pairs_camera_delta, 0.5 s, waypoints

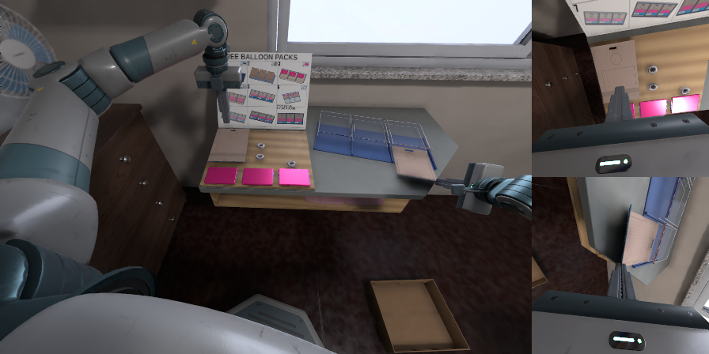R 595 18 656, 19 -9 98, 17 -98 -12, 0. L -139 -206 686, 0 64 77, 100 3 -3, 0. Base. Head 18 50. Camera 544, 0 -64 -77

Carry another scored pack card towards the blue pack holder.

R: position x=-2 y=+5 z=-3 rotation rx=-0.1 ry=+0.0 rz=+0.0 grip=+16 | L: position x=+0 y=+0 z=+0 rotation rx=+0.0 ry=+0.1 rz=+0.0 | base forward=+0 left=+0 turn_left=+0.0
